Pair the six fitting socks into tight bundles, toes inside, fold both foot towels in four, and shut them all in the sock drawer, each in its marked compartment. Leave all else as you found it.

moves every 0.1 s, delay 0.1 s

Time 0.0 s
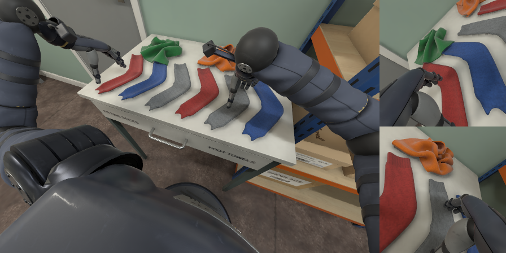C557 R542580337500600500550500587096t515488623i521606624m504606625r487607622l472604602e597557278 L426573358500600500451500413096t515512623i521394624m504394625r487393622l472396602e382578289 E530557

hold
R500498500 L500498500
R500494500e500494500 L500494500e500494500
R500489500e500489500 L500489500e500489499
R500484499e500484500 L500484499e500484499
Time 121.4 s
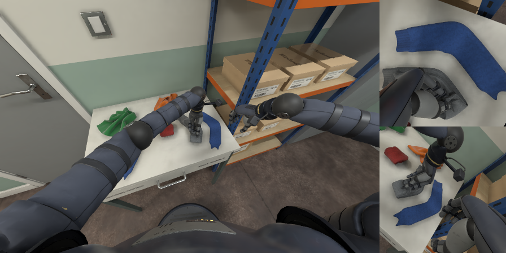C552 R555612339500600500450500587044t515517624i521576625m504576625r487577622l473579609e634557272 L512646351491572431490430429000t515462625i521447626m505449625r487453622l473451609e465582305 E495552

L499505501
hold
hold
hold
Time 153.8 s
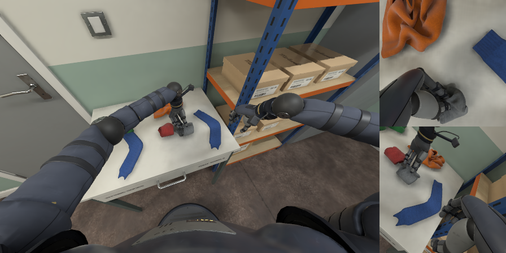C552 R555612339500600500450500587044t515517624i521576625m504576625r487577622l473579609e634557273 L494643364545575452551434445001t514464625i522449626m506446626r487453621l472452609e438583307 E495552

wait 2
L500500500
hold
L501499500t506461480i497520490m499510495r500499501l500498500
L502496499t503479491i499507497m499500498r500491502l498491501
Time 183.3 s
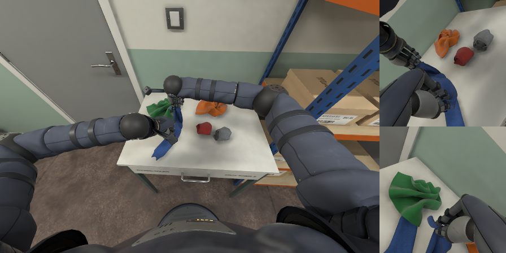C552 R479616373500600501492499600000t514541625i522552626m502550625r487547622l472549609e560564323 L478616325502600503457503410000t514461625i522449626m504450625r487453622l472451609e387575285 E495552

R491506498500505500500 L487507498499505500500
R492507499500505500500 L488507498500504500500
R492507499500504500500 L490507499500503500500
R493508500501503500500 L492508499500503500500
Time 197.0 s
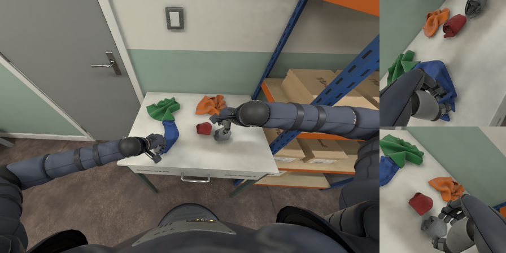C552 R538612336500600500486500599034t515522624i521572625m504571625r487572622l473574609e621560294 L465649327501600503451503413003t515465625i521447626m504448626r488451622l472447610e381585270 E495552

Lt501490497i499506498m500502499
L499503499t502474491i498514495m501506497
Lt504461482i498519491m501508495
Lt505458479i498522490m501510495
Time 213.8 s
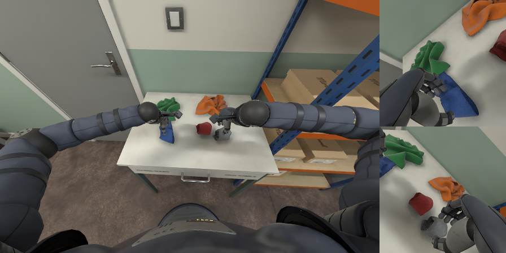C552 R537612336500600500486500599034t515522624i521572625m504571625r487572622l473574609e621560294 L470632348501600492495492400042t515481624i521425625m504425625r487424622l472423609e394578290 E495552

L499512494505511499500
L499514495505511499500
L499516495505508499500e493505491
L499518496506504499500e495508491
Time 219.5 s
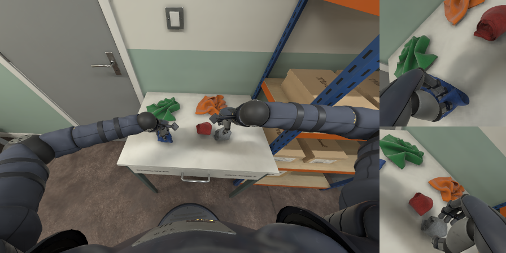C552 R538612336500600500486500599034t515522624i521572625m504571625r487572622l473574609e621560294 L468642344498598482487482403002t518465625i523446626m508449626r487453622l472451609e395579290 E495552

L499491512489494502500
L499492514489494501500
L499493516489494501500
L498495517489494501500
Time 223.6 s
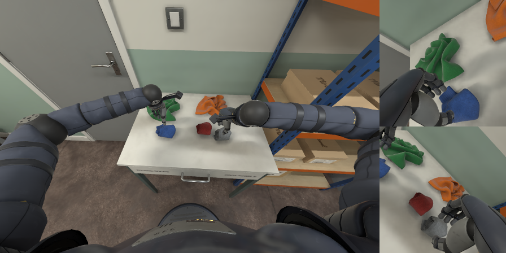C552 R538613336500600500486500599034t515522624i521572625m504571625r487572622l473574609e621560294 L467627360505598480521480404040t515480624i521425626m504426625r488425621l472423609e403571299 E495552

L499504494502503501500t500501500i500499500m500499500r500499500l500499500
L498507488505506501500
L497511486507508501500
L497514486508509501500
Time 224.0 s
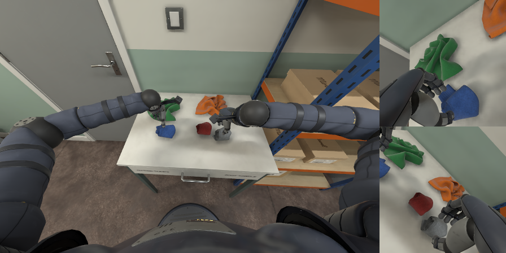C552 R537613336500600500486500599034t515522624i521572625m504571625r487572622l473574609e621560294 L466631355502599488512488402042t515481624i521425626m504425625r488424621l472423609e399572296 E495552

L498517487509509501500e487507488
L499519489509509501500e489508489
L499522492510506501500e492512489
L499523494511503500500
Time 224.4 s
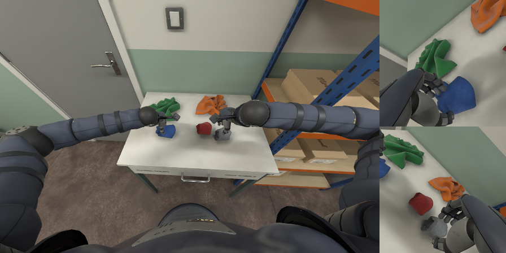C552 R537612336500600500486500599034t515522624i521572625m504571625r487572622l473574609e621560294 L466638352499600501502501400042t515481624i521425626m504425625r488424621l472423609e394576291 E495552

L500523495510502500500
L500521497509501500500
L500513498
L500505499
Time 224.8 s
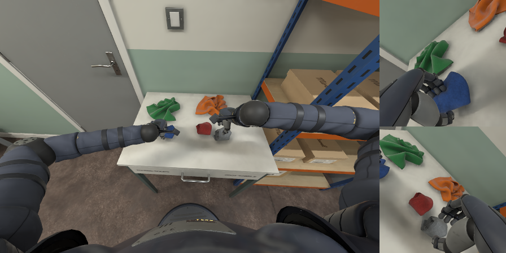C552 R538613336500600500486500599034t515522624i521572625m504571625r487572622l473574609e621560294 L466647351500599513500513401042t515481624i521425625m504424625r488424621l472423609e394583287 E495552

L501501500500500500500
hold
L500501500
Li501500500m499500501
hold
L500502500
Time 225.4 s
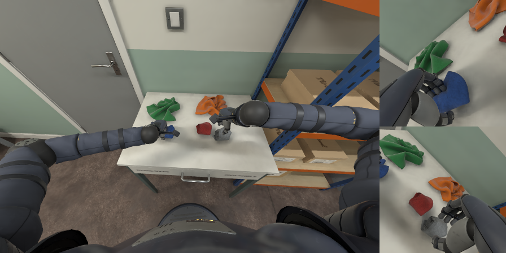C552 R538613336500600500486500599034t515522624i521572625m504571625r487572622l473574609e621560294 L466647351500599513500513401042t515481624i521424625m504424626r488424621l472423609e394583287 E495552

Li500501500m500501500
L500502500
L500502500
hold
L500503500
hold
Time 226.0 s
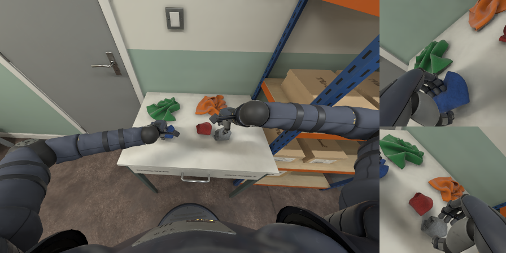C552 R537613336500600500486500599034t515522624i521572625m504571625r487572622l473574609e621560294 L466647351500599514500514401042t515481624i521425625m504425626r488424621l472423609e394583287 E495552

Lm501500500
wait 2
Lt500498500i500503500m500503500r500502500l500502500
L500502499t500495500i500505500m500505500r500504500l500504500
L500502498498500500500i500505500m500505500r500504500l500504500
L500503497t500496500i500505500m500505500r500504500l500505500
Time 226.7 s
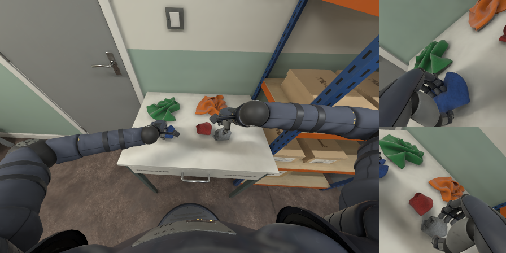C552 R537613336500600500486500599034t515522624i521572625m504571625r487572622l473574609e621560294 L466647351500599514500514401036t515478624i521428625m504428625r488427621l472425609e394583287 E495552

L500503497498500500500t500496500i500505500m500505500r500504500l500505500
L499503497497500500500i500505500m500505500r500504500l501505500
L499504498497500500500t500496500i500505500m500505500r500504500l501506500
L500504498497500500500t500496500i500505500m500505500r500504500l500506500
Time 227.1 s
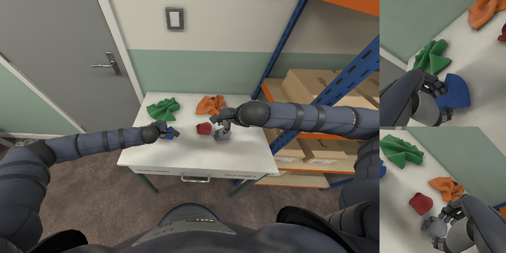C552 R537613336500600500486500599034t515522624i521572625m504571625r487572622l473574609e621560294 L466647350500599511500511401027t515474624i521433625m504433625r488432621l472432609e394583288 E495552

L500504497t500496500i500506500m500505500r500504500l500505500
L499505496497500500500t500496500i500506500m500505500r500504500l500506500
L499505496t500495500i500506500m500505500r500504500l500506500
L499504497497500501500t500495500i500507500m500505500r500504500l500506500
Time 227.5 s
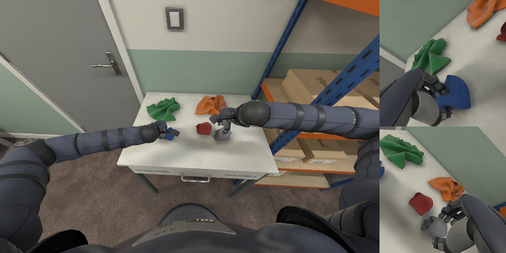C552 R537613336500600500486500599034t515522624i521572625m504571625r487572622l473574609e621560294 L466647350500600509500509400019t515471625i521438626m504437626r488437621l472439610e393583288 E495552

L499505497496500501500t500494500i500502500m500506500r500504500l500506500
L499505497t500493499i500501499m500506499r500504500l500506500
L499505496497500500500t500492499m500504499r500504500l500506500
L499505496497500500500t500494499i500505499r500506500l500503500
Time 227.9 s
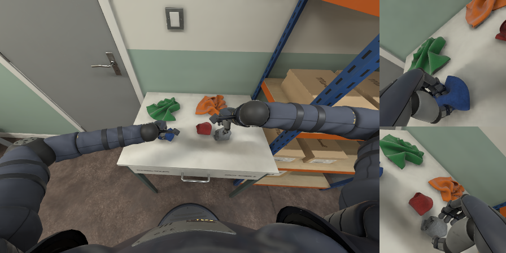C552 R537613336500600500486500599034t515522624i521572625m504571625r487572622l473574609e621560294 L466647349500600506500506400013t515468625i521439626m504441626r488442621l472447610e393582288 E495552

L499505496497500500500t502481493i499512496m500506497l501498499
Lt503469486i499519493m500510495r500504500
Lt505464482i499522491m500512495l500498500
L499504498
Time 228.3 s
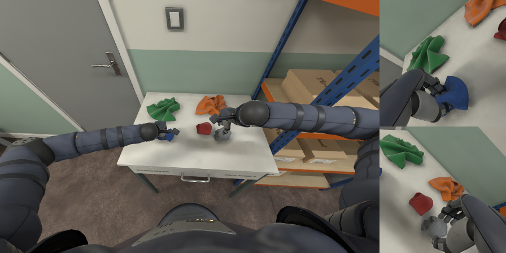C552 R537613336500600500486500599034t515522624i521572625m504571625r487572622l473574609e621560294 L466647348500600504500504400007t515463624i522441626m504442625r488448621l473447609e393582288 E495552

hold
Lt504465482i491518492m501511495r500501500l500501500
Li490516493
Li493519492r500501500
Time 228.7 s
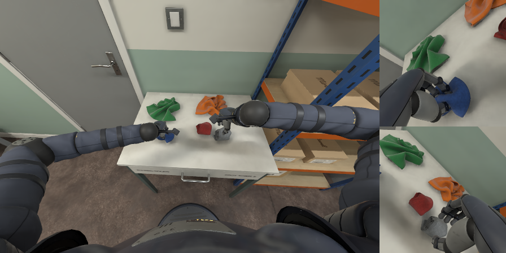C552 R537613336500600500486500599034t515522624i521572625m504571625r487572622l473574609e621560294 L466647348500600504500504400004t514462624i524443625m503443625r488449622l472447609e393582288 E495552

L499504500t507467483i498521491r500501500l500501500
Lt507466483
Lr500501500
Li491516492m502512495
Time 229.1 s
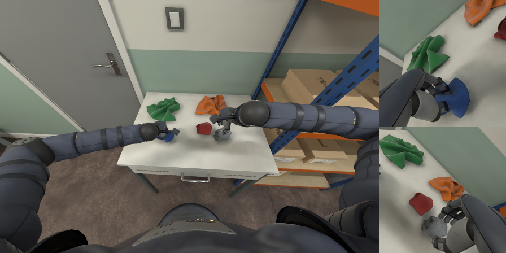C552 R538613336500600500486500599034t515522624i521572625m504571625r487572622l473574609e621560294 L466647348500600504500504400001t514461624i529447625m502443625r488450622l472448609e393582288 E495552

L499502500497498500500i491516493r500501500l500501500
L499498501494497500500i493518492
L498495503492496500500
L498493504491495500500t506466482m502514494r500501500
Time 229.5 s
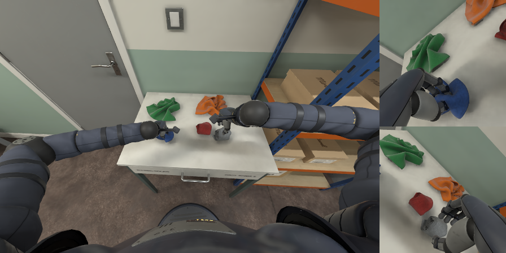C552 R537613336500600500486500599034t515522624i521572625m504571625r487572622l473574609e621560294 L466646348500600498503498400001t513460623i528446625m503442626r487451622l472449609e394581290 E495552

L498491505491494500500
L497491506490494500500
L496491507490494499500i493519492
L496492509490494499500
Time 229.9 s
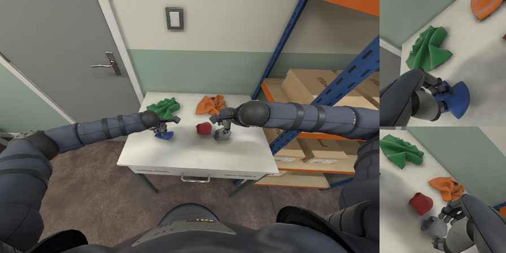C552 R537613336500600500486500599034t515522624i521572625m504571625r487572622l473574609e621560294 L464642349502599484512484402001t513460623i526445626m504441627r487451622l472449609e397578293 E495552

L495492510489493499500i496521491
L494492512489493498500i501521490
L492493514490493498500i501521490
L491496515490492498500
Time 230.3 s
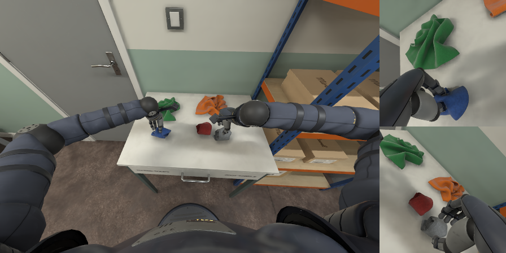C552 R537613336500600500486500599034t515522624i521572625m504571625r487572622l473574609e621560294 L462639353507595469521468408002t508460623i520445626m504441627r487451622l472449609e401575296 E495552

L491498515490492497500
L492500514490493497500
L492502514490493497500
L492504513490493497500
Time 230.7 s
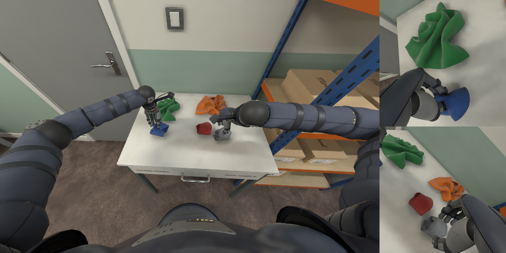C552 R538613336500600500486500599034t515522624i521572625m504571625r487572622l473574609e621560294 L459638359515588456530453417002t510460623i523446625m505441627r487451622l472449609e406575300 E495552

L493505511491492497500
L494506510492492496500
L494508507493493496500
L495509506494493497500
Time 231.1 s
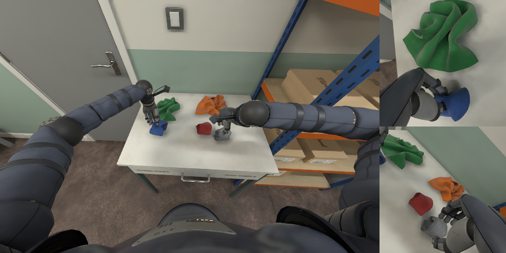C552 R537613336500600500486500599034t515522624i521572625m504571625r487572622l473574609e621560294 L456640364526580446536440428001t509460623i523447625m505441627r487451622l472449609e412577302 E495552

L496510505495492498500
L497511504495493498500
L498508503496495498500
L500504501
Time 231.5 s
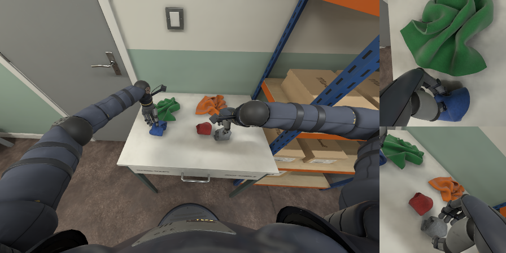C552 R537613336500600500486500599034t515522624i521572625m504571625r487572622l473574609e621560294 L455644366535575443540433437001t509460623i523447625m505441627r487451622l472449609e417578304 E495552

hold
hold
hold
hold
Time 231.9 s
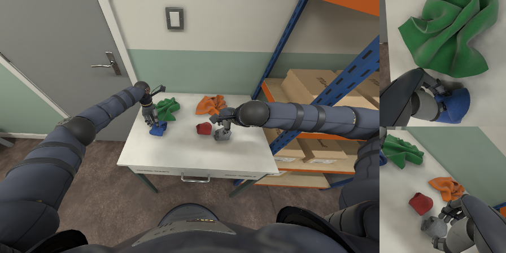C552 R537613336500600500486500599034t515522624i521572625m504571625r487572622l473574609e621560294 L455645366536574443541433438001t509460623i523447625m505441627r487451622l472449609e417578304 E495552

hold
L501496498t510467483i497518491
L502493497t509477490i497510495m499509495r500495501l499495501
L502492497500501499500t507500499i499494499m499496498r499483501l498486501e494494500
L501492498501501499500t507519502i501485500m500486499r500478501l500480500
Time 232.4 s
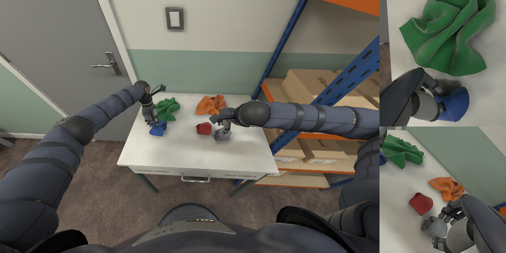C552 R537612336500600500486500599034t515522624i521572625m504571625r487572622l473574609e621560294 L456642365536574443540433437004t509460623i521444625m503439626r487444623l471443610e415577304 E495552

L500491500502500501500t507522501i500481500m501487498r501481499l501481499
L499491503503500502500t504520500i500483500m500489499
L497491505503500502500t501507500i500493500m500496500l501494499
L495491506504500502500t500501500i500499500
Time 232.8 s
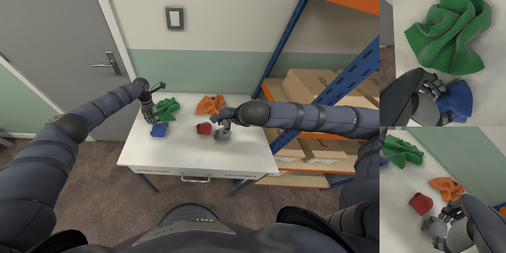C552 R537612336500600500486500599034t515522624i521572625m504571625r487572622l473574609e621560294 L455639366534577446541436435044t516483624i521424625m504425625r488426622l472424609e413575304 E495552

L496490506505500503500t499498500i500502500
L498490504505500503500
L500490501507500504500
L501490498510500506500
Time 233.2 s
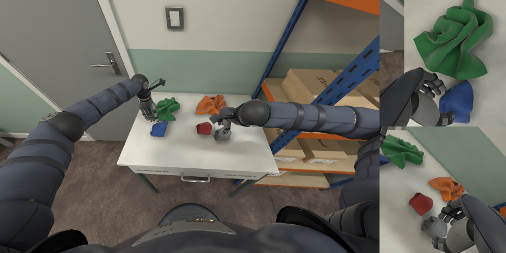C552 R538612336500600500486500599034t515522624i521572625m504571625r487572622l473574609e621560294 L454634368530583453544445430041t515481624i521425625m504425625r488425622l472423609e410572303 E495552

L502489496510500507500
L502489496510500506500
L503490495510500506500
L503491494509500506500
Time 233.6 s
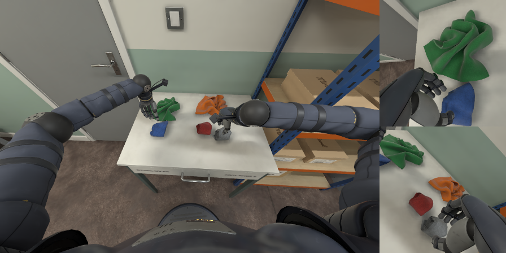C552 R537612336500600500486500599034t515522624i521572625m504571625r487572622l473574609e621560294 L454630367521592467549461422041t515481624i521425625m504425625r488425622l472423609e405570301 E495552

L504491493508500505500
L504491493508500505500
L504492493508500505500
L504493493506500504500
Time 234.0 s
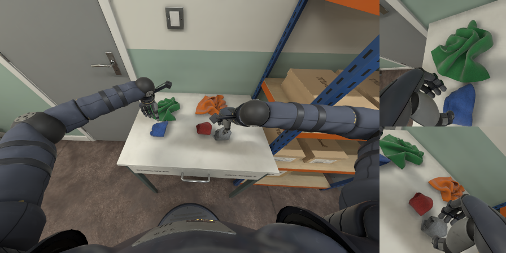C552 R538612336500600500486500599034t515522624i521572625m504571625r487572622l473574609e621560294 L456626364513597479552475418041t515481624i521425625m504425625r488425622l472423609e402569299 E495552

L503495495503500502500
L501498499501500501500
L500500500
hold
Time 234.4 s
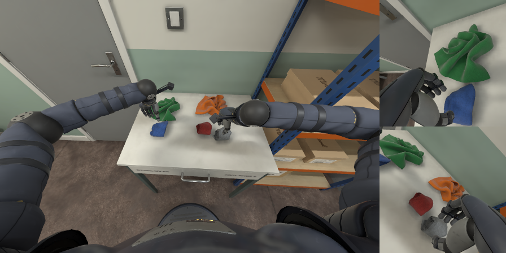C552 R538612336500600500486500599034t515522624i521572625m504571625r487572622l473574609e621560294 L457625363511598482552479417041t515481624i521425625m504425625r488425622l472423609e402568299 E495552

B500500499
B500500489
B500500472
L502500500 B500500457
R503500500500500500500 B500500454
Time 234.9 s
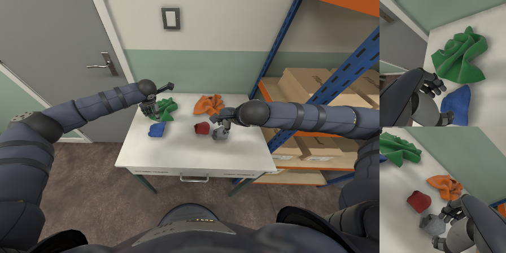C552 R538612336500600500486500599034t515522624i521572625m504571625r487572622l473574609e623560291 L457625363512598482552479417041t515481624i521425625m504425625r488425622l472423609e404568301 E495552

B500500462
B500500479
L497500500 B496500494
R496500500 B485500502
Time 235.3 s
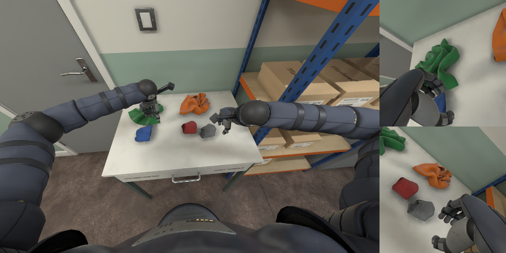C552 R538612336500600500486500599034t515522624i521572625m504571625r487572622l473574609e620560293 L457625363511598482552479417041t515481624i521425625m504425625r488425622l472423609e401568299 E495552

B472500502
B461500501
L501496495 B451500500
B443500500
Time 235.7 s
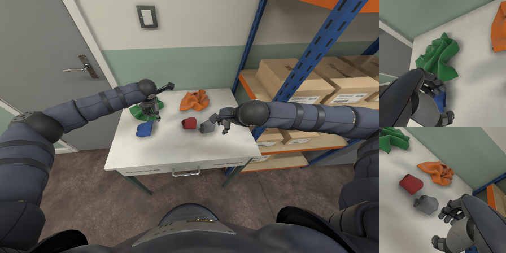C552 R537612336500600500486500599034t515522624i521572625m504571625r487572622l473574609e621560290 L457625363511598482552479417041t515481624i521425625m504425625r488425622l472423609e402568296 E495552

B439500500
B438500500
B439500500
B444500500
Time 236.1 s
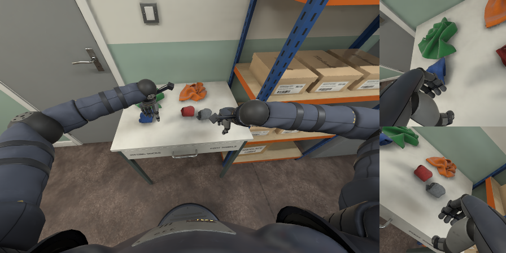C552 R537612336500600500486500599034t515522624i521572625m504571625r487572622l473574609e621560291 L457625363511598482552479417041t515481624i521425625m504425625r488425622l472423609e402568296 E495552

B452500501
B462500501
B473500500
B486500500
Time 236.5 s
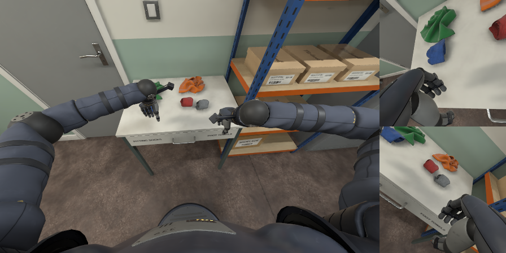C552 R537612336500600501486499599034t515522624i521572625m504571625r487572622l473574609e621560294 L457625364511598483552479417041t515481624i521425625m504425625r488425622l472423609e402568299 E495552

hold
hold
hold
hold
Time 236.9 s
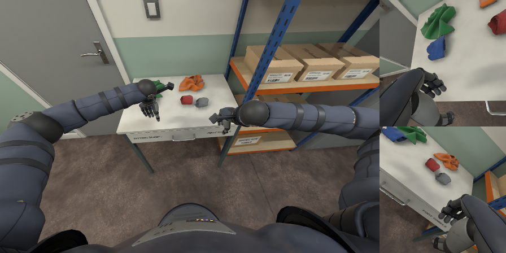C552 R537612336500600500486500599034t515522624i521572625m504571625r487572622l473574609e621560293 L457626363511598482552479417041t515481624i521425625m504425625r488425622l472423609e402568299 E495552

hold
hold
hold
L501501499m500501500r499501500l500502500
